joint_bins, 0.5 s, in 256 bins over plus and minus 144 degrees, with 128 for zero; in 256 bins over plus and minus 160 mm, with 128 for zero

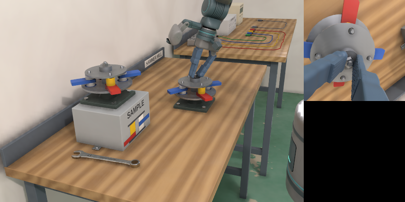R joints 27 28 112 30 35 0, 534 -177 125, 25 19 -95, 74 60 32, 15. Torso joints 180. Camera 175 982 530, 39 -84 -39, -91 -40 -4

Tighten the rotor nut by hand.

124 125 133 112 115 181 29 128
